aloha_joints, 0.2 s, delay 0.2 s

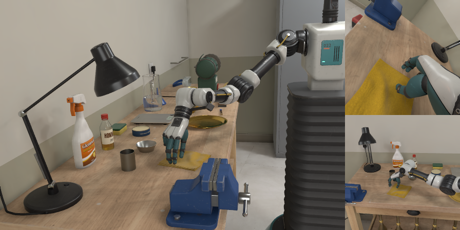R joints 41 39 55 34 -61 -7, 568 -594 911, 3 -1 -100, 96 -26 3, 46, tips 15 35 125, 21 96 125, 4 96 126, -10 41 66, -22 39 59. Torso joints 370. Camera 1642 -343 1362, -94 -24 -26, -23 97 -6
[0.718, 0.687, 0.952, 0.598, -1.073, -0.129, 0.48, 0.015, 0.035, 0.125, 0.021, 0.096, 0.125, 0.004, 0.096, 0.126, -0.010, 0.041, 0.066, -0.022, 0.039, 0.059, 0.370]

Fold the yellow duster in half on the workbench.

[0.729, 0.673, 0.898, 0.595, -1.033, -0.156, 0.48, 0.015, 0.035, 0.125, 0.021, 0.096, 0.125, 0.004, 0.096, 0.126, -0.010, 0.041, 0.066, -0.021, 0.039, 0.058, 0.369]
